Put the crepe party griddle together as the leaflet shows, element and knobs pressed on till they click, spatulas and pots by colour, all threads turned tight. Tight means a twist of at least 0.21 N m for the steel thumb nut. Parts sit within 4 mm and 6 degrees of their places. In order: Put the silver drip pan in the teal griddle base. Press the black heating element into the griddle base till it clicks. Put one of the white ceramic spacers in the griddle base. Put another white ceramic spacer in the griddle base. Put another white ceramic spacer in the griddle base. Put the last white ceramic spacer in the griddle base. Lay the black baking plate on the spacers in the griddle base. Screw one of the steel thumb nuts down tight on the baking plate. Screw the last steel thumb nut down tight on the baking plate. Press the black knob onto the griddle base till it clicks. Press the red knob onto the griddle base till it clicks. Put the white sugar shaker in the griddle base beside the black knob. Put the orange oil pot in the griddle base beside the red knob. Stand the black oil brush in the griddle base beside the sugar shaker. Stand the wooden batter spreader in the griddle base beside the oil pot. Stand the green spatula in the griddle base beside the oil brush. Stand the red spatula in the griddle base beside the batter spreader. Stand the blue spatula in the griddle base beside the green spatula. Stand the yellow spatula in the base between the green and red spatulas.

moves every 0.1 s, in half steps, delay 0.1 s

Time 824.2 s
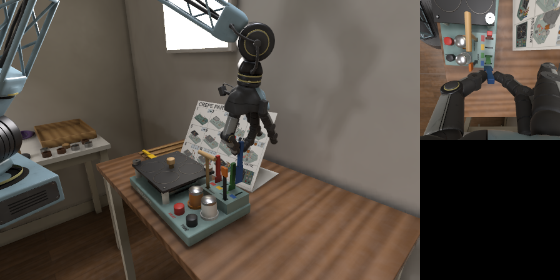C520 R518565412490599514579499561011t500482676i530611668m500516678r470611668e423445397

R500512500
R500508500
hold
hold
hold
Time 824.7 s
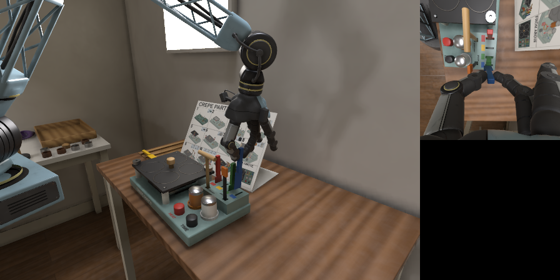C520 R518568412489598514579500561011t500482676i530611668m500516678r470611668e424446397

hold
hold
R498500502
R498498502
hold
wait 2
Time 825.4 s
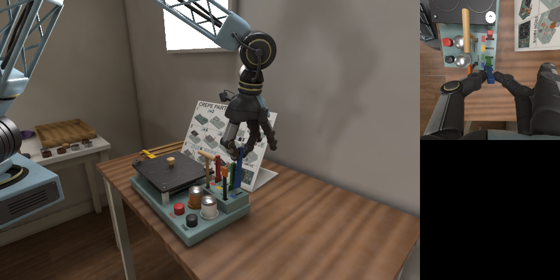C520 R518568412489598514579500561011t500482676i530611668m500516678r470611668e424446397

R500510500502500496500
R500518502502500492500
R500518502
R500514502
R500512500
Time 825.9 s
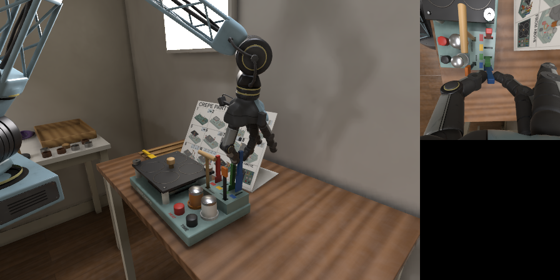C520 R518572412492599515579497561011t500482676i530611668m500516678r470611668e424446397

R498510500
R498508500
R500510500
R500508500
R500506500
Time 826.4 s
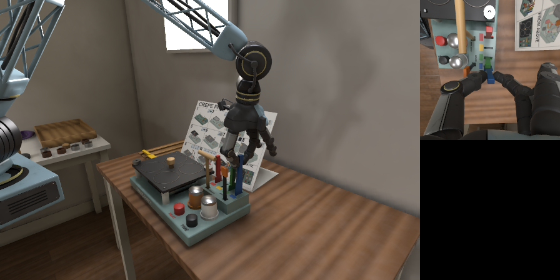C520 R518574412492599515579497561011t500482676i530611668m500516678r470611668e425446397

hold
hold
hold
R500504500494500508500
R502510500486500518500
R504520502479500526500
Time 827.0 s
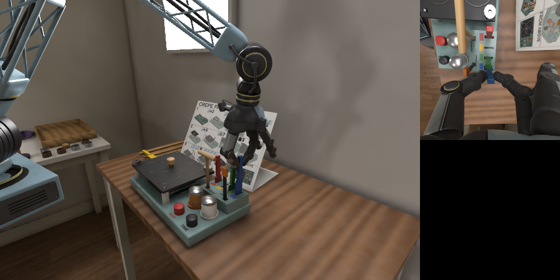C520 R518576412486599510579505561011t500482676i530611668m500516678r470611668e428449399

R502524504475500529500
R502522504475500529500
R502520502479500526500
R500514500488500516500
R498508498
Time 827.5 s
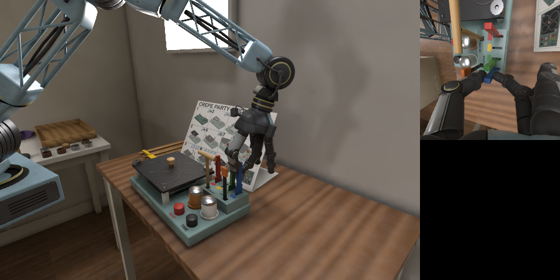C520 R519581412465593493575532557012t500481676i530611668m500516678r470611668e441462408

R498504500500500502500
R500502500500500502500
hold
hold
Rt500503499i500505496m500497499
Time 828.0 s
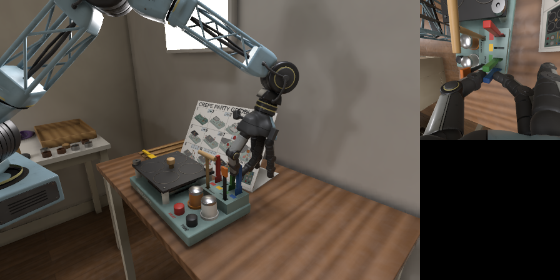C520 R518582412463593493575534557012t500481676i530611668m500516678r470611668e442463408

R502502502t500501500i500502499m500499500
Rt500499500i500501500m500501500
R502500502
R500494500t500499500m500501500
R500488500t500499500m500501500
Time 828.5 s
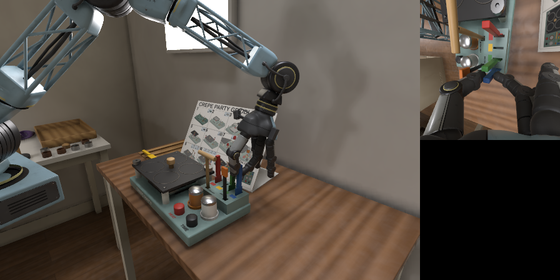C520 R519581412463593492575534557015t500479677i530610669m500518678r470611668e442463409

R500472500t500497500m500503500
R500458502t500495499i500505496m500505500r500504497
R504446504t500497499i500508494m500504500r500509493
R504444508500498500500i500506495r500511492
R487458526500494500500i500512491r500509493
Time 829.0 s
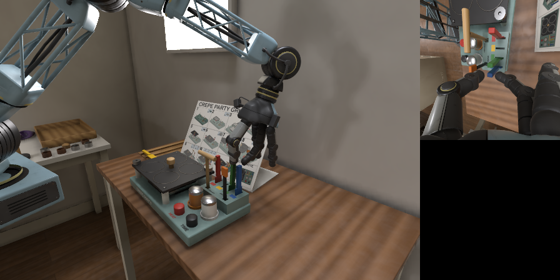C520 R520570413464593492574534558023t500476676i530615665m500522678r470618663e439460408

R461472545500486498500i500509492r500506495
R436486571502472496500i500508493r500503497
R422496586502460496500
R418504594502450494500
R418508594504442494500r500501499
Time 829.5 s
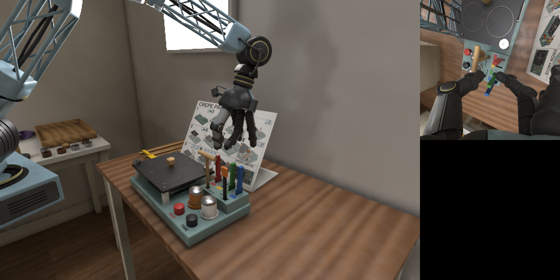C520 R501567435472595483551530581023t500476676i530624657m500522678r470624657e424449415

R418508588506440494500
R424508584506440494500
R428508578508440496500
R430508576508440496500
R432508572508440496500
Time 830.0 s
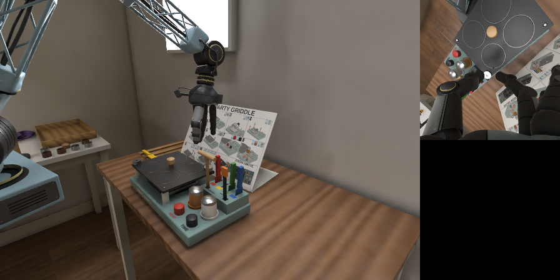C520 R481570457489597477500523597023t500476676i530624657m500522678r470624657e409440419

R434508570508440498500
R436510569510438500500
R438508567510438500500
R438508567510440500500
R438508567510440502500
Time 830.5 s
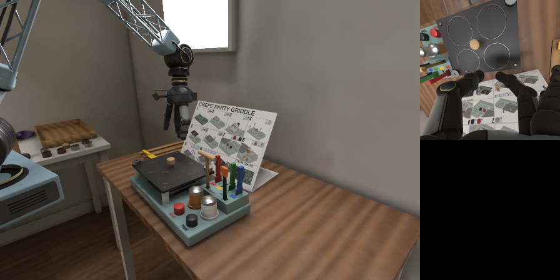C520 R464572476502598483445515582023t500476676i530624657m500522678r470624657e399436420

R440508567508440504500
R440508567508440504500
R438508567508440504500
R438508565508440506500e502500500
R438508567508440508500
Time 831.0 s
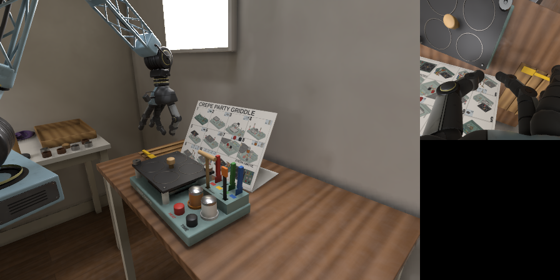C520 R449574492505599490411509544023t500476676i530624657m500522678r470624657e396435421

R440510571508440508500
R436512573506440508500
R432514574504440508500
R432520578504440510500
R430528580504440510500
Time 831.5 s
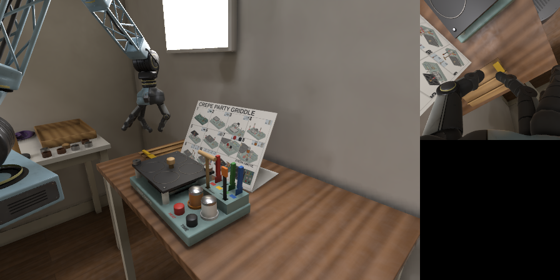C520 R431578512501600496401501489023t500476676i530624657m500522678r470624657e401439427

R430544580502442510500
R432562576502444508500
R445584563502450508500
R459592545500458506500
R477578525500474504500
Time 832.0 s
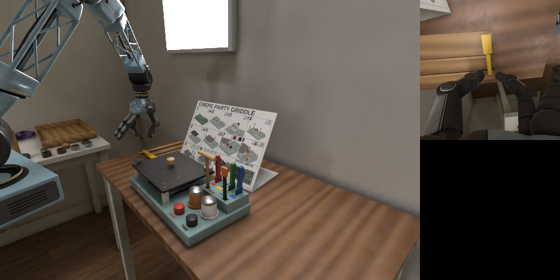C520 R414598531495600495420493440023t500476676i530624657m500522678r470624657e414453445

R492556510502490502500
R498534500
R500522498502498500500
R500510500
R500502500500500500500
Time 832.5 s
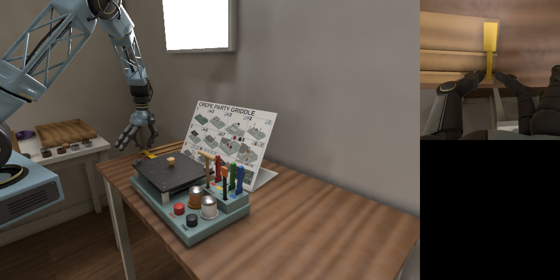C520 R414606532495600496422493438023t500476676i530624657m500522678r470624657e417458449

hold
hold
R500510500
R498522500
R498528502
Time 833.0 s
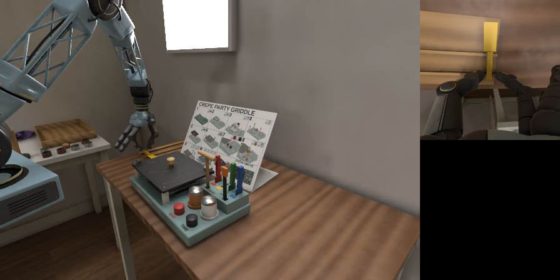C520 R414608532495600496422493438023t500476676i530624657m500522678r470624657e418459451

R498526500
R500520500
R502514500
hold
R500502498
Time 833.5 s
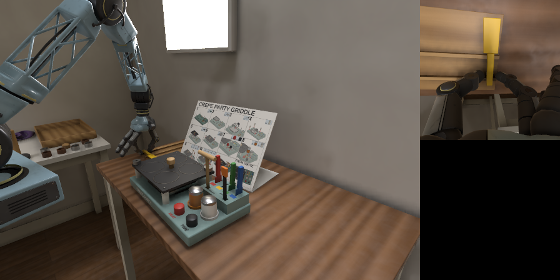C520 R414613532495600496422493438023t500476676i530624657m500522678r470624657e419462453

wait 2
Rt500502500m500498500
Rt500505500m500495500
R500500500m500495500
Rt500505500m500495500
Rt500505500m500495500
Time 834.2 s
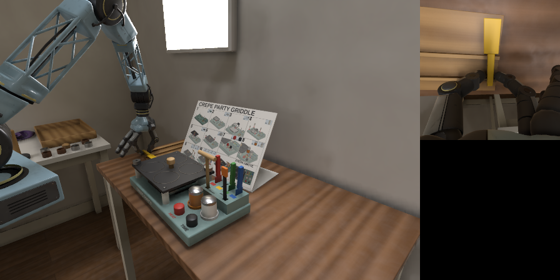C520 R413613532495600496422493438015t500480676i530624657m500518678r470624657e419462453

Rt500505500m500495500
Rt500501500m500498499
Ri500499501r500498502
Ri500498502
Ri500497503r500497503
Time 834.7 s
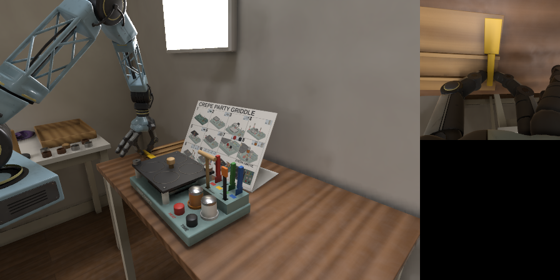C520 R413613532495600496422493438012t500482676i530624658m500516678r470623658e419462453

R500496500
R500488500
R502478498
R506454494498498498500
R508434492492498494500
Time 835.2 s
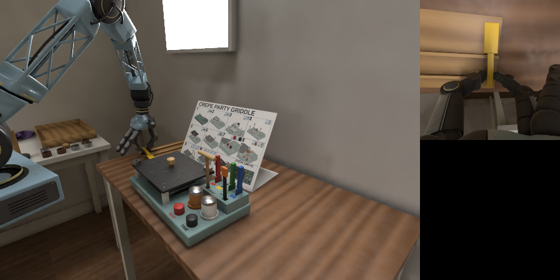C520 R414607531496600495422494438012t500481676i530621660m500516678r470621660e418459450

R506426492476498481500e462476505
R504428494463498471500
R504428494455496465500
R504426492455496463500
R504442494463498469500
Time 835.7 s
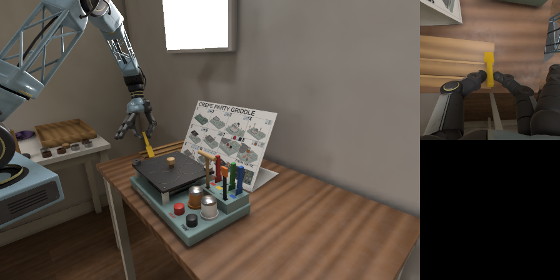C520 R416586528522590463422493438012t500481676i530621660m500516678r470621660e404456458

R504462496475498477500t500501499
R504478496482498486500
R502486498488500492500
R500496500494500496500
R500500498
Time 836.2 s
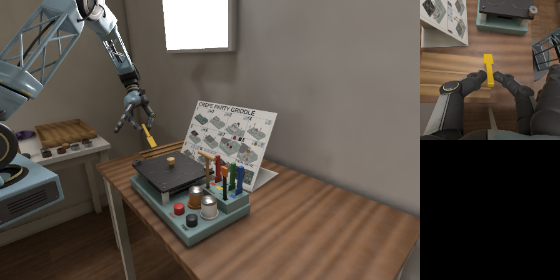C520 R417581527530583453422493438012t500481676i530621660m500516678r470621660e399458464

Rm500499500
hold
R500496500m500498499
R500472500t500502499i500498501m500496498r500499501
R500440500i500497502r500497502
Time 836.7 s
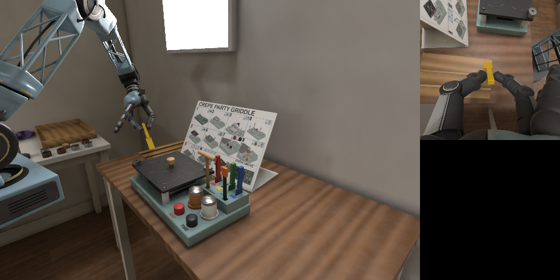C520 R417579527530583453422493437011t500481676i530621661m500516678r470621660e398457464

R500408500t500503499i500495504m500496499r500497503
R502388500500502500500i500493505r500497502
R504380496502512500500i500493505r500495504
R510382490504524502500r500496503
R537414463506536504500i500497502r500495503
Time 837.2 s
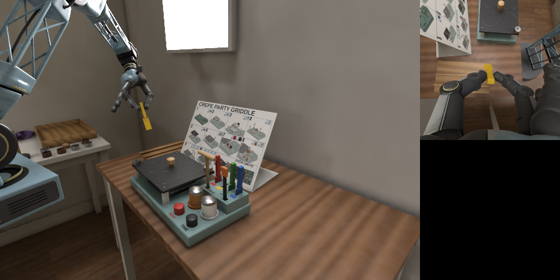C520 R418550526526584453417494444011t500482675i530612667m500516678r470615665e393447453

R566452432508548506500
R582480414510556506500
R580494414514560504500r500498501
R574500418514560502500
R572498422514558500500
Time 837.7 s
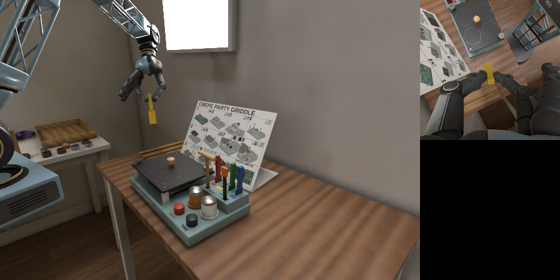C520 R436544506499590457401494491011t500482675i530611668m500516678r470611667e397440436

R570498426514558498500
R566498428514560498500
R562498429512560496500
R560500431512558494500
R558500433512558492500
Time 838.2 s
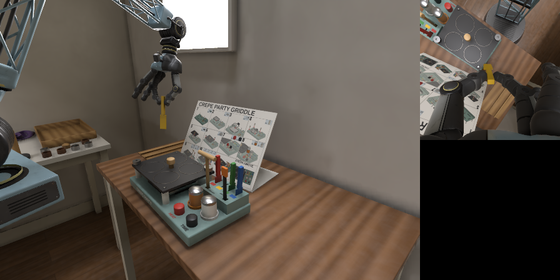C520 R455543485481595477413494550011t500482675i530611668m500516678r470611667e398436422

R558498433512558490500
R556498433510558490500
R556498433508558488500
R554500435508558488500
R554500435508558486500
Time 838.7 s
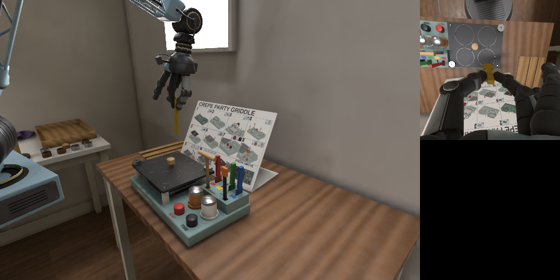C520 R469543469482598495448495585011t500482675i530611668m500516678r470611667e394432411

R554500433504558486500
R556498435502558484500
R558500435502558484500
R558498433500558484500
R558498431498558486500
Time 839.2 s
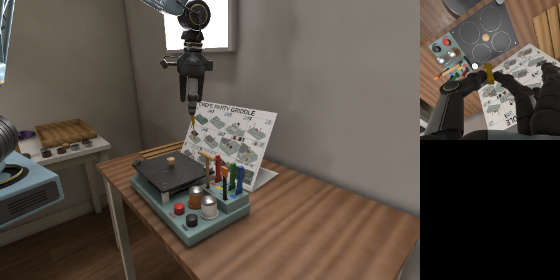C520 R485543452496600504501496600011t500482675i530611668m500516678r470611667e390430406

R560500429496558486500
R564500427494558484500
R568502426492558484500
R568518426492556486500
R564540431490556488500
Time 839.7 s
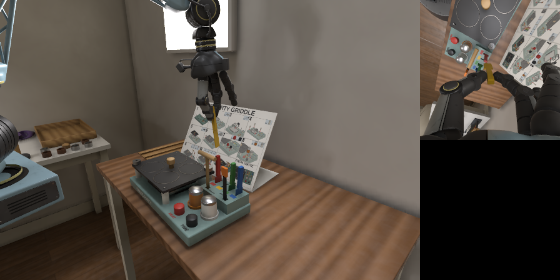C520 R505546429510599497557496582011t500482675i530611668m500516678r470611667e394431405

R539574457490550490500
R514598486490542492500
R500588502492526494500e533518523
R498560504496512496500
R498534500
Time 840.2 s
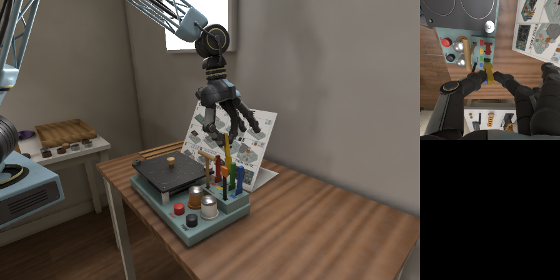C520 R509565425513599489578497563011t500482675i530611668m500516678r470611667e404436411

R496522502
R498514502500500500500
R500508500
hold
hold
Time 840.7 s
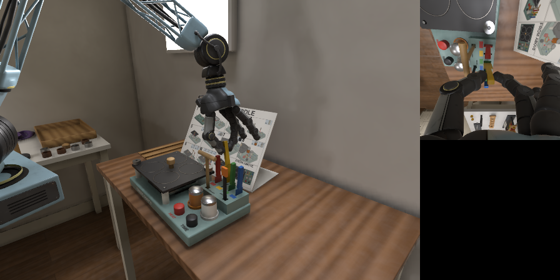C520 R508568426513598488578497562011t500482675i530611668m500516678r470611667e405437412

hold
R496504500514490510500e508502492
R494510500526482519500e520508484
R498512498520488512500e520508488
R500512500508496504500
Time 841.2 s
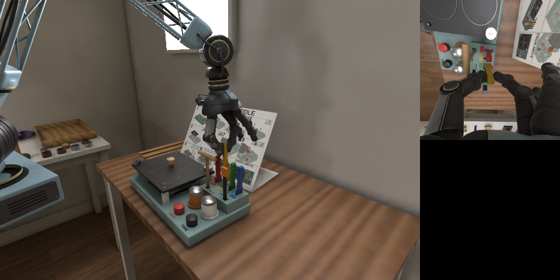C520 R508570425505600501573496568011t500482675i530611668m500516678r470611667e408438410

R498510504
R500510500
R500510498
R498510500
R498508500
